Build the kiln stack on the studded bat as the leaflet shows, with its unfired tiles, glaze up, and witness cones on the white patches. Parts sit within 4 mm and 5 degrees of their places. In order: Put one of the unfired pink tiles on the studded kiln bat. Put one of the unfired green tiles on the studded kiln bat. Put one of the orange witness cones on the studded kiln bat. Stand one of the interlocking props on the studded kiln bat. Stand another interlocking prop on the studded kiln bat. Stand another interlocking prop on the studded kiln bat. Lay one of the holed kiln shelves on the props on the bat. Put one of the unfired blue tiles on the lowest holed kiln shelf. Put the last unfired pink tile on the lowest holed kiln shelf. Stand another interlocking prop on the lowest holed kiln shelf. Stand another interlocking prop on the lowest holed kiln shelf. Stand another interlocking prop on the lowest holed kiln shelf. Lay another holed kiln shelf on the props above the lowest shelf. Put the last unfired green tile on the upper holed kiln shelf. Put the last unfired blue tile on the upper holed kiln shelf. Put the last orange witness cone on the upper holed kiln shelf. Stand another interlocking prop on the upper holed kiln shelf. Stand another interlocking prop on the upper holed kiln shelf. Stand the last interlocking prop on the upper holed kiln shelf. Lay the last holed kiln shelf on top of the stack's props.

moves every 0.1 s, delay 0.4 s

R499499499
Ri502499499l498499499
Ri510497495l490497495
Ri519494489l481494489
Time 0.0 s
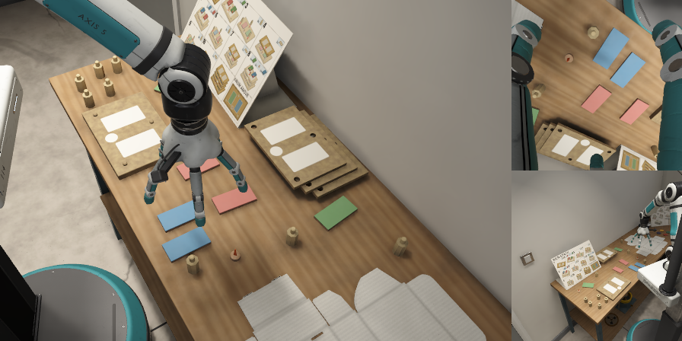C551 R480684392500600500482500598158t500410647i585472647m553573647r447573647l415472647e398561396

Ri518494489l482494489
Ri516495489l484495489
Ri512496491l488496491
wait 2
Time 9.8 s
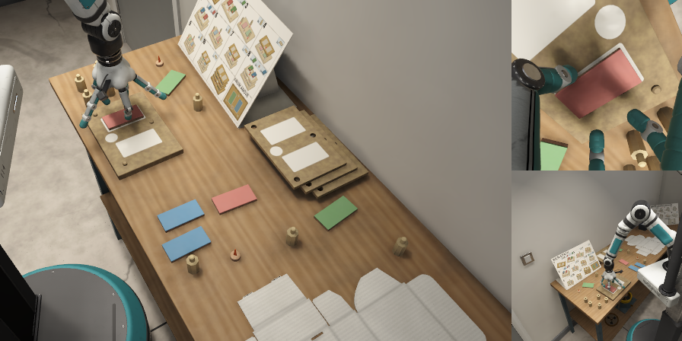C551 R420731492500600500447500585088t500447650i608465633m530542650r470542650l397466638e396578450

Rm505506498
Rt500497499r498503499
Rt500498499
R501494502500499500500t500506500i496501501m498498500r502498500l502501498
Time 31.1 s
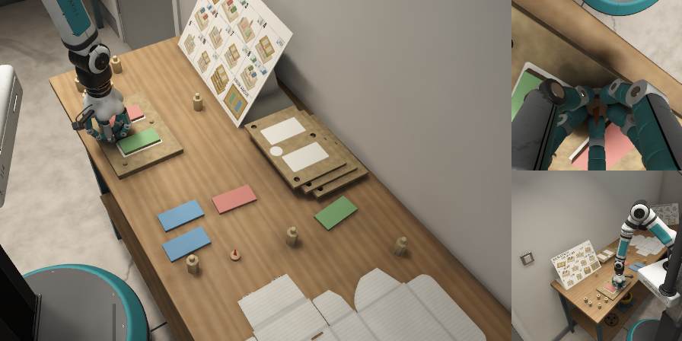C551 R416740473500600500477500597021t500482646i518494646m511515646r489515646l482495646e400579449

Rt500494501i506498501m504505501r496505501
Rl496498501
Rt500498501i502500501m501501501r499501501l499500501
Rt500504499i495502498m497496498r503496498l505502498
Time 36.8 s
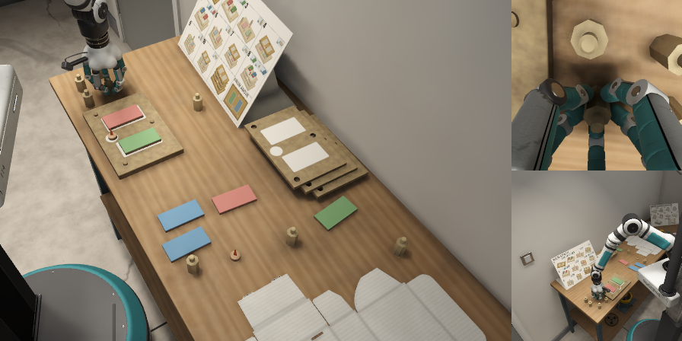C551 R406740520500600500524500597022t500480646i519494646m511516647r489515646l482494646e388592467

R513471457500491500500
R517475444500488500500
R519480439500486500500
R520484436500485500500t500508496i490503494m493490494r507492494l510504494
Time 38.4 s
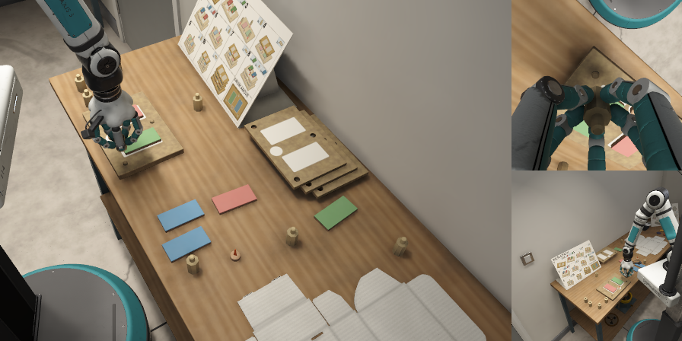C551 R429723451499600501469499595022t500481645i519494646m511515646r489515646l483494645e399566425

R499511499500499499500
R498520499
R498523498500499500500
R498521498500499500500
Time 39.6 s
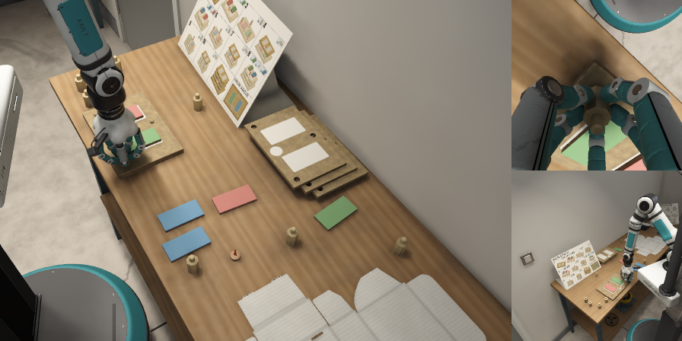C551 R428736450500600500467500594022t500481645i519494646m512515646r489515646l482494646e409574434

R499501499t500502499i498501499m498497499r502498499l502501499
Rt500499500i501500500m500501500r500501500l499500500
Rm501501500
Rt500499500i501500500r500501500l499500500
Rt500499500m501501500r499501500
Rt500497500i503499500m502502500r498502500l497499500
R499497499t500496500i504499500m502503500r497503500l496498500
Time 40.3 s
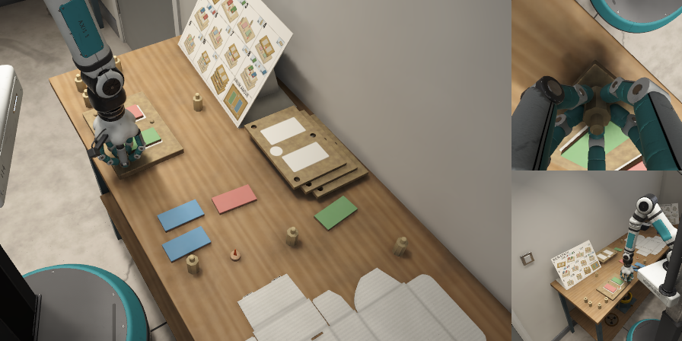C551 R428736450500600500467500594024t500479646i520493646m512516646r488516646l481494646e409575434

R499488499t500497500i503499500r498502500
R499478499t500499500r499502500l498499500
R499470500500498500500t500496500i504499500m503504500r497504500l496499500
R496467504500496500500
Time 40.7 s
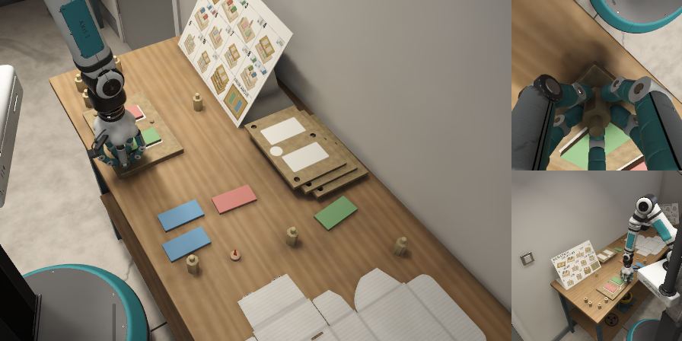C551 R428736450500600500467500594028t500477646i521493646m513518646r487518646l479493646e409575434

R489473517500491500500t500497501i503499501
R480482531500484500500l498500501
R473491544500477500500
R469498550500472500500
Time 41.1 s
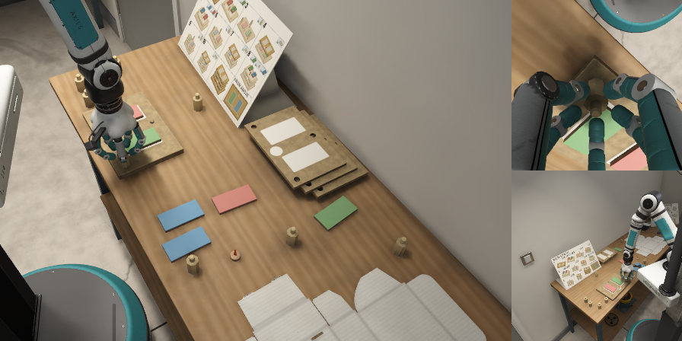C551 R428727451500600500465500594036t500473646i525492646m515521646r485521646l475492646e400567428

R467503552500469501500
R467504552501467501500
R468506552501467501500
R468507551501468500500
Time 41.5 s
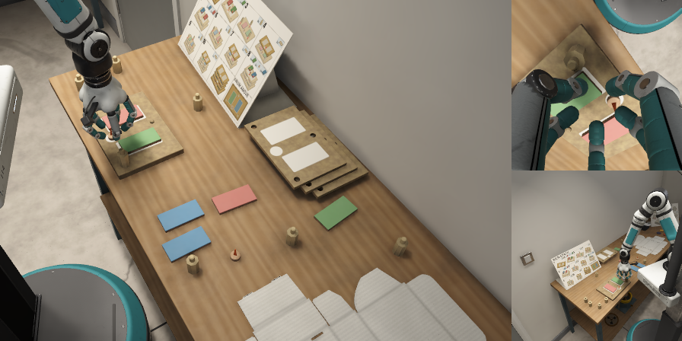C551 R419720466501600500442501581041t500471647i527491647m517523646r483523646l473491647e391566433

R469508550501471500500
R471507546501475501500
R477505536501483501500
R485503524501490501500
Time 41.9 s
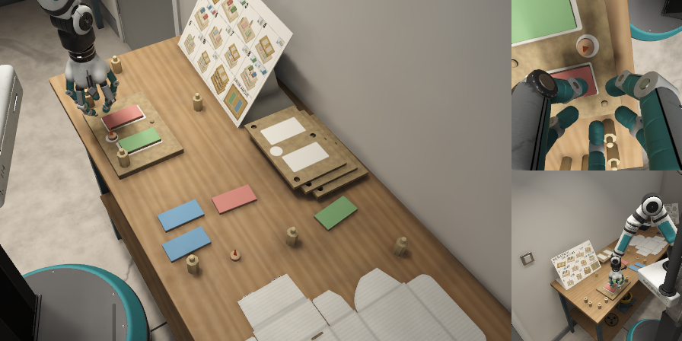C551 R405723488501600499411501546041t500472647i527491647m517523646r483523646l472491647e385571446

R493501511501495500500
hold
R500499499
hold
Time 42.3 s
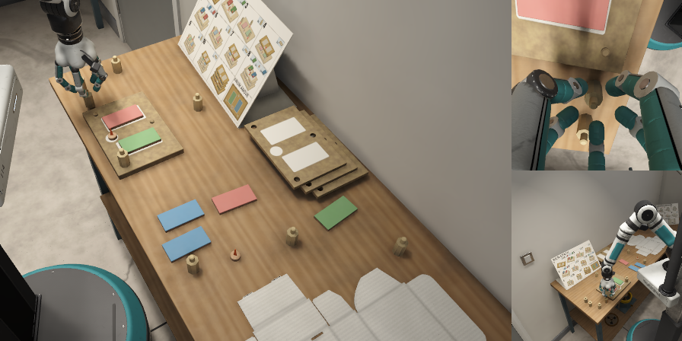C551 R394725506500600500401500516041t500472647i527491647m517523646r483523646l472491647e380576454

R500501499t500502500i498501500m499500501r501499501l502500500
R500510499t500502499i497501499m499499500r501499500l503501499
R500520499500501501500t500506498i492502497m496494498r504494498l508502497
R500526499t500501500i499500500m500499500r501499500l501500500
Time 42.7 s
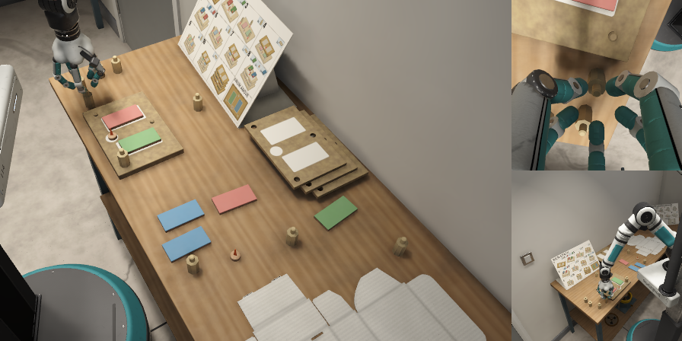C551 R393726508500600500401500513041t500472647i527491647m517523646r483523646l472491647e380576455

R500525499i500500501m500500501r501499501l500500501
R499520499t500502501i499501501m499498501r502498501l502501501
R499513499500500500500t500506500i494502500m496495500r504495500l506502500
R499506499t500510500i491503500m494492500r506492500l510503500
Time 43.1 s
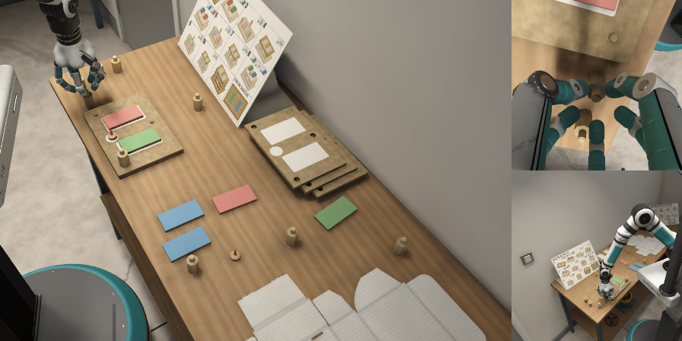C551 R393732508500600500401500514034t500475646i522493645m515520646r485520646l477493645e381581459

R500501499i491503500m493491500r503495500l505502500
Rt500499500i500499500m498498500r501499500l501500500
Rt500504497i494502496m497495496r504494496l506502496
R500499499t500508495i489503493m494491492r509489492l513504492
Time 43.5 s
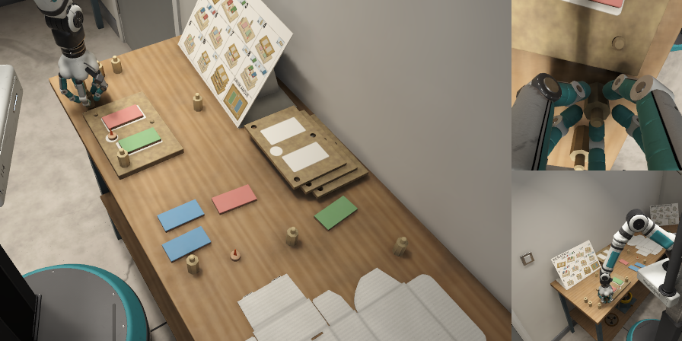C551 R393740508499600500401499514028t500479647i520493646m513518647r487518647l480493647e382586463

R500490499t500512493i485505490m491488490r511486490l516506490
R501480498t500511494i485505491r510487491l515505491
R509477494500497500500m491488493
R521478490500492500500t500510495
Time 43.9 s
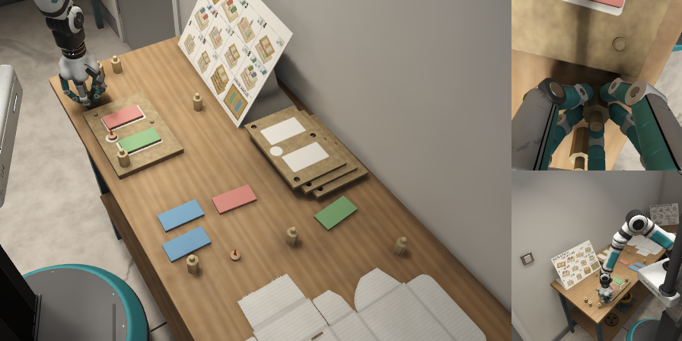C551 R393740508499600500401499514023t500480647i518494647m512516647r488515647l482494647e382586463

R537481484500486500500i486504492
R550484478500481500500
R558486475500477499500
R559488474500475499500
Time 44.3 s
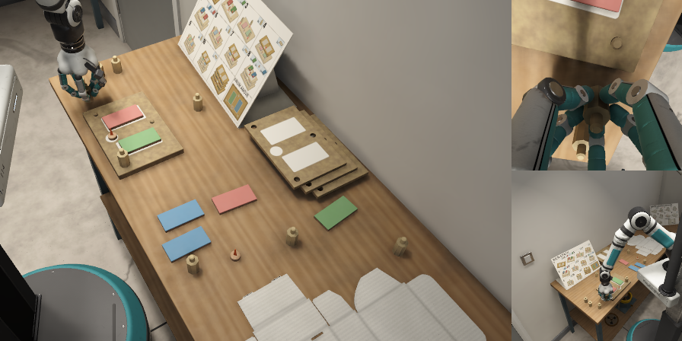C551 R396732507499600500401499511021t500481646i518494646m511515646r489515647l482494646e383580457

R557490474500476499500
R554492475500479499500
R542493481500485499500
R528495487500491499500
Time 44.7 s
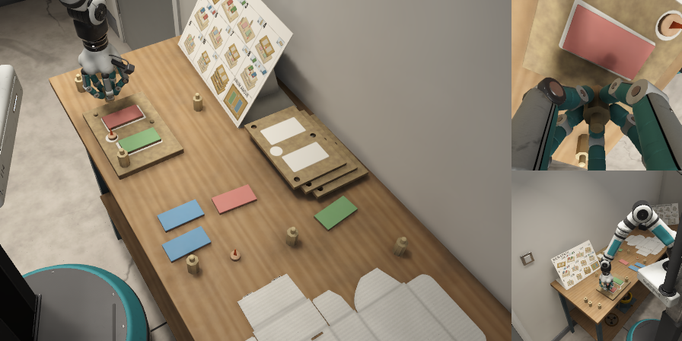C551 R417726498500600500402500482021t500481646i518494646m511515646r489515647l482494646e394576449

R513497493499495499500
hold
R499499499500500500500
hold
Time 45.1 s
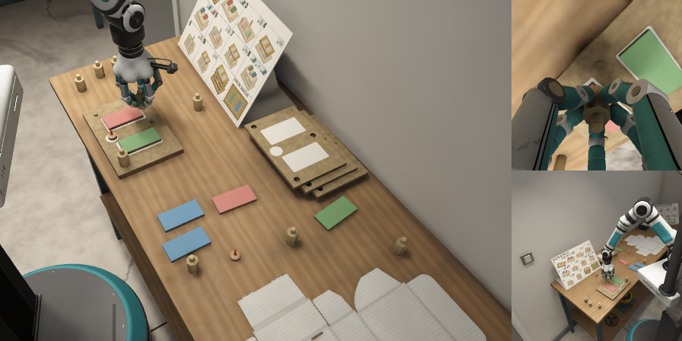C551 R438723489500600501410500456021t500481646i518494646m511515646r489515647l482494646e402576443

hold
hold
hold
hold
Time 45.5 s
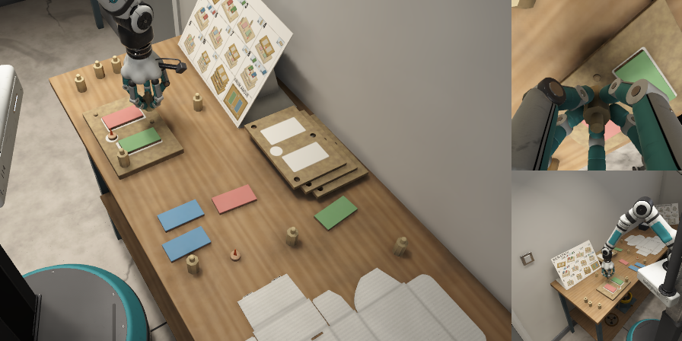C551 R440723488500600500411500454021t500481646i518494646m511515646r489515647l482494646e403576443

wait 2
R498510499500498500500
R498521499500496500500
R499524498i486504493m491488491l514505492
R499520499501498499500
R499514499
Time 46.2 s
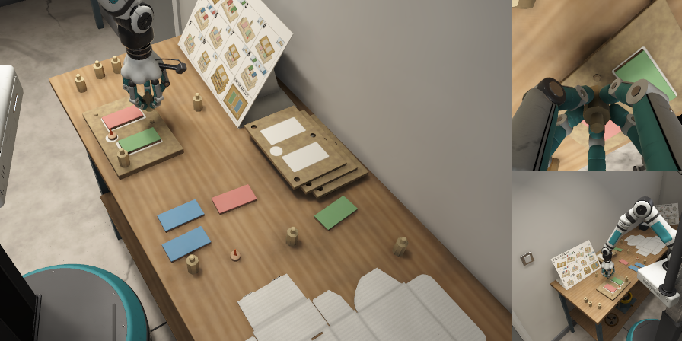C551 R440723488500600500411500454021t500481646i518494646m511515646r489515647l482494646e403577444

R499508499
R499505498500500500500
R499504499
R499502499
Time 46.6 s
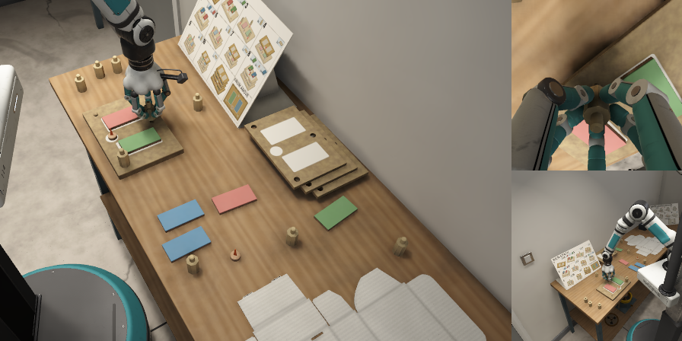C551 R439733488500600500413500450021t500481646i518494646m511515646r489515647l482494646e407582448

hold
hold
Rt500508497i489503495m494491495r507490494l511503495
R499501499t500503499i496501498m498497498r502497498l504501498
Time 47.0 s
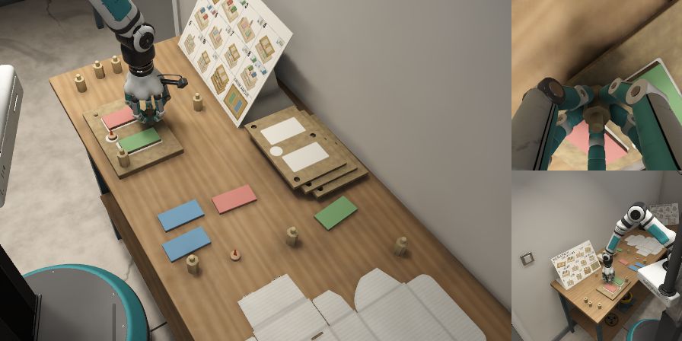C551 R440735488500600500413500450021t500481646i518494646m511515646r489515646l482494646e407584449

Rt500500499i501500500m500501500r500501500l499500500
Rt500499500
Rm500501500r499500500l499500500
Rt500499500i501500500r499500500l499500500
Rt500497500i502499500m502502500r498502500l497499500
R499497498t500493500i506498500m504505500r495506500l494498500
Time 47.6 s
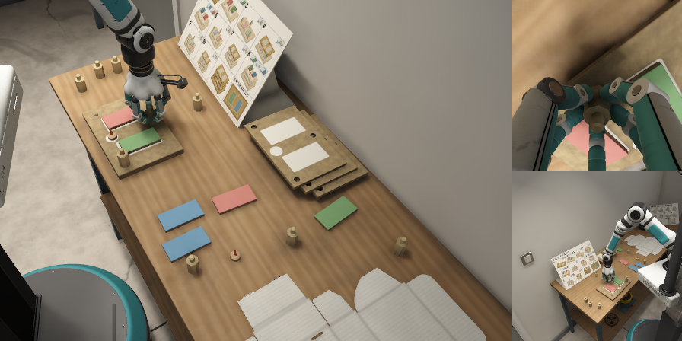C551 R439736488500600500413500450024t500480646i520493647m512516646r489516647l481494646e407584449

R499488498t500494500r496505500
R499477499t500497500i504499500m502503500
R498471501500501500500
R494471503500503500500t500499500i502500500m501502500r499502500l498499500
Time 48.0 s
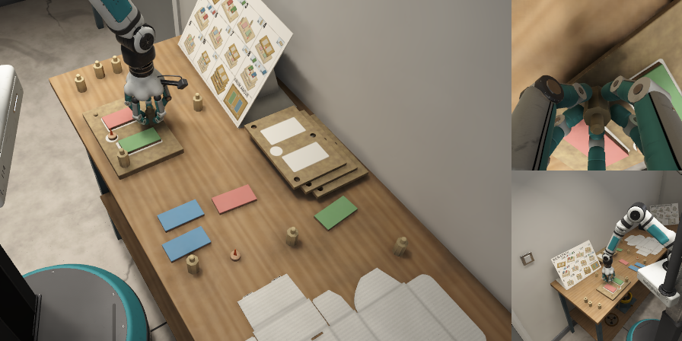C551 R439736488500600500413500450030t500476647i522493647m514518646r487518647l478493646e407584449

R482478510500509500500t500498500i502499500l498499500
R469486518500516500500
R457492527500525500500
R450494531500532500500l499500500
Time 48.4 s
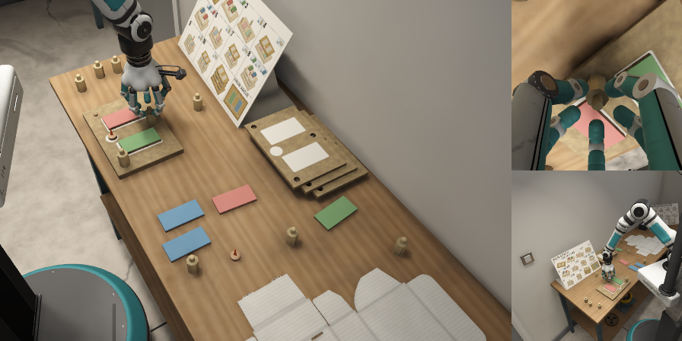C551 R438725489500600500412500452038t500473647i526492647m516522646r484522647l475492646e403577444

R448496532500536500500
R449497531501538501500
R448498532501539501500
R448499532500539501500
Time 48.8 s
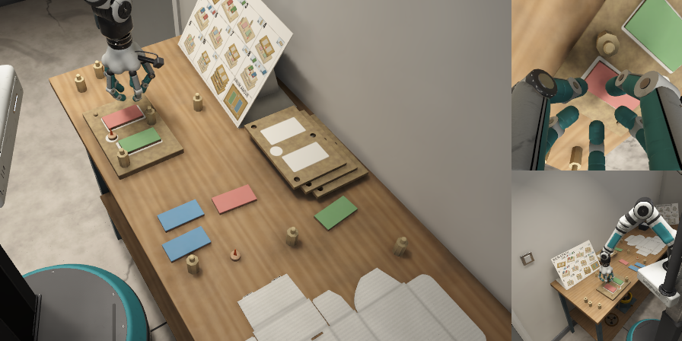C551 R422721499501600500401501484041t500471647i527491647m517523646r483523647l473491646e393575448

R449503532500536500500
R452507529501531500500
R464510521501522501500
R479512512501514501500
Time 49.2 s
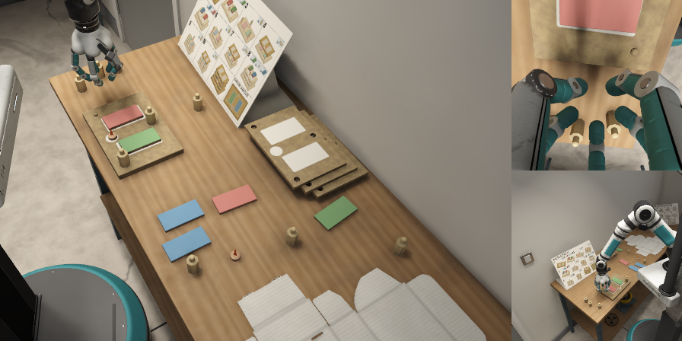C551 R400721513501600500408501539041t500471647i528491647m517523646r483523647l473491646e382576454

R491509505500507501500
hold
hold
hold
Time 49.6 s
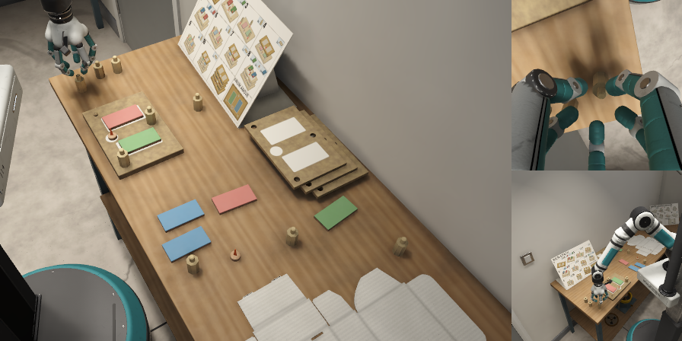C551 R384725523501600500426501567041t500471647i528491647m517523646r483523647l473491646e375581461

hold
hold
R501499500
hold
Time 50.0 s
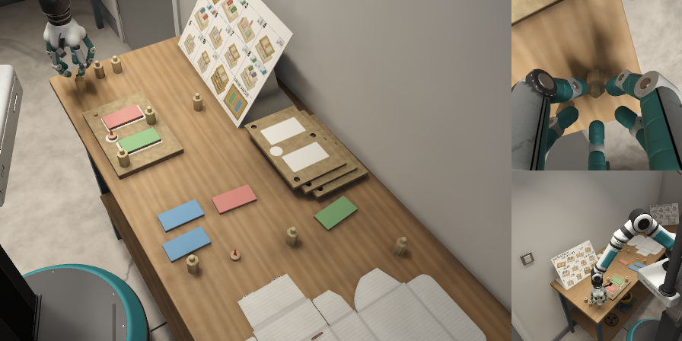C551 R384726523500600500427500569041t500471647i528491647m517523646r483523647l473491646e375582462

R501499499
hold
hold
R500511499501500500500t500501500i499501500m499499500r501498500l501500500
R500522499t500502499i497501499m498498499r502497499l503501499
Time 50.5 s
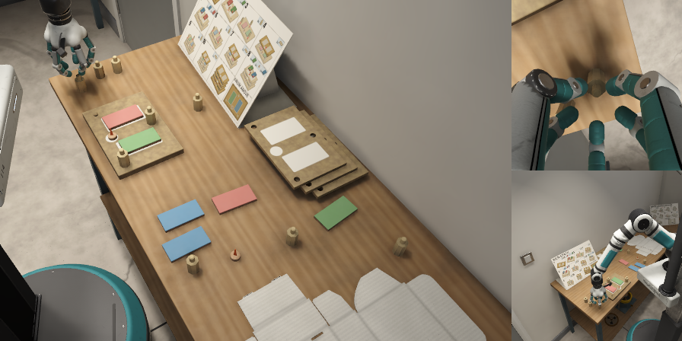C551 R384726524500600500427500569041t500471647i528491647m517523646r483523647l473491646e375582462

R500526499t500506498i492503497m495494497r505493497l508502497
R500523500t500502500i498501500m499498500r502498500l502501500
R499519499t500504501i496501501m498497501r502497501l503501501
R499513499t500506502i495502502m497496502r503496502l505502502
R500506499t500510501i491503501m495493501r505493501l509503501
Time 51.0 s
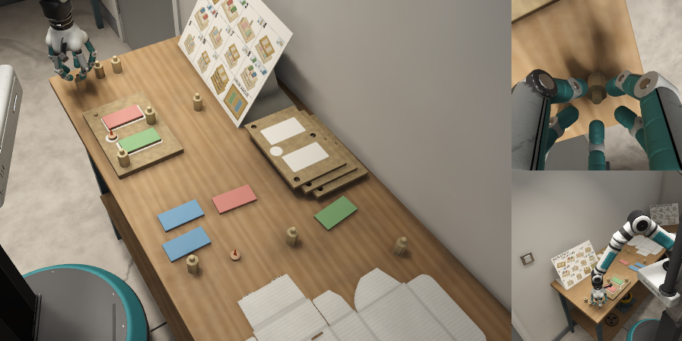C551 R384732524500600500427500569038t500473646i526492646m516522646r484521646l474492646e376587466

Rt500506500i495502500m494492500r504495500l510503500
Rt500501499i499500499m499499499r501499499l503501499
Rt500506497i492502496m496494496r505493495l506502496
R499499499t500511494i486504492m492490492r509488492l512504492
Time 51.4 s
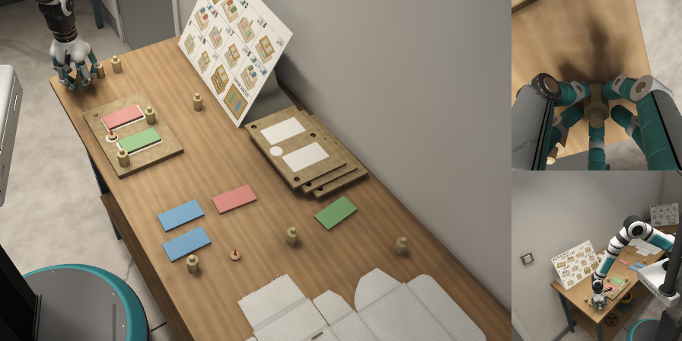C551 R384739524500600500427500569027t500479647i521493647m513518647r488517647l479493647e376591469

R499491500500501500500t500513493i482506490m490486490r511485490l516505490
R496483503500503500500l515505491
R488477513500506500500i484505491
R478475525500510500500
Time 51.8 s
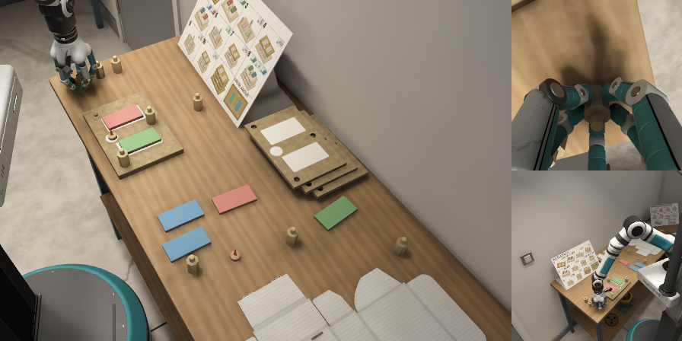C551 R384740524500600500427500569023t500481647i519494647m512516647r489516647l482494647e376591469

R468478534500515500500
R463481540500518500500
R462485542500520500500
R462487543501521500500
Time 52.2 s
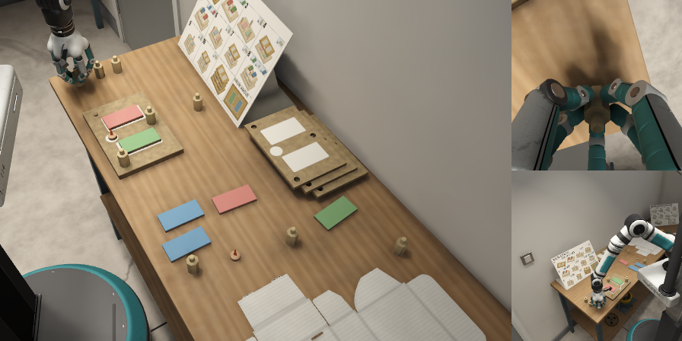C551 R381733528500600500432500573021t500482647i518494647m511515647r489515647l483495647e373588467

R461489543501521500500
R461490543500520500500
R463491541500518501500
R466492538501515501500
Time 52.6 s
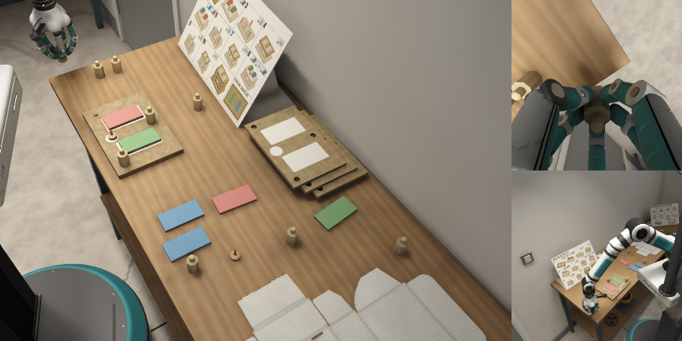C551 R365725545500600500454500589021t500482647i518494647m511515647r489515647l483495647e364593471

R474493528501510500500
R483495518501506500500
R492497509501503501500
hold
